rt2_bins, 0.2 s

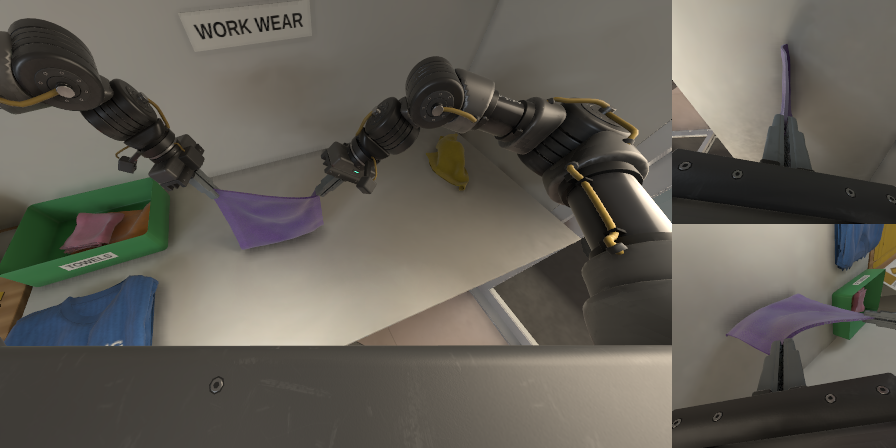R 484 33 272, -2 64 -77, -26 74 62, 2. L 484 293 266, 0 -31 -95, 100 0 0, 3. Base. Head 0 56. Camera 121 0 667, 56 0 -83, 0 -100 0

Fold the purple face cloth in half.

0 117 128 135 128 125 134 246 117 128 135 128 128 128 254 128 128 128 128 128
